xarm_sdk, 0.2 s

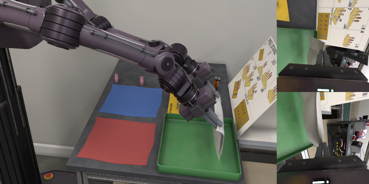R 762 -195 1005, 71 1 -71, 71 0 71, 2. L 762 -21 1006, 71 0 -71, 71 0 71, 2. Base. Camera 654 -1038 1604, -14 85 -51, 99 16 -1
right.set_servo_cartesian([762.2, -194.7, 1005.2, 134.9, -0.3, 90.1])
right.set_gripper_position(18)
left.set_servo_cartesian([762.3, -21.0, 1005.7, 134.9, 0.1, 90.1])
left.set_gripper_position(17)
base.move(0.0, 0.0, 0.0)

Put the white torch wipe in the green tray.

right.set_servo_cartesian([763.0, -193.8, 981.6, 134.8, -0.4, 90.1])
right.set_gripper_position(0)
left.set_servo_cartesian([763.5, -20.8, 982.1, 134.8, 0.1, 90.1])
left.set_gripper_position(0)
base.move(-0.1, 0.1, 0.0)
